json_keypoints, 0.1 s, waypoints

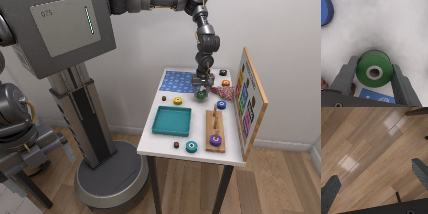R 484 -315 1048, 0 0 -100, 0 100 0, 110. L 431 455 823, 0 0 -100, -74 -67 0, 49. Base. Camera 878 -301 1451, -55 54 -63, 73 68 -6
{"right": {"points": [484.4, -315.1, 1168.0, 484.2, -380.2, 1048.0, 484.3, -250.2, 1047.9]}, "left": {"points": [430.7, 454.9, 943.3, 405.2, 431.3, 823.4, 456.3, 477.8, 823.3]}, "base": [0.0, 0.0, 0.000]}

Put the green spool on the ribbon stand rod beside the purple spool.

{"right": {"points": [483.4, -314.9, 1168.7, 483.3, -380.0, 1048.7, 483.4, -250.0, 1048.6]}, "left": {"points": [457.4, 440.4, 990.4, 433.1, 418.1, 870.5, 481.8, 462.0, 870.4]}, "base": [0.1, 0.0, 0.000]}
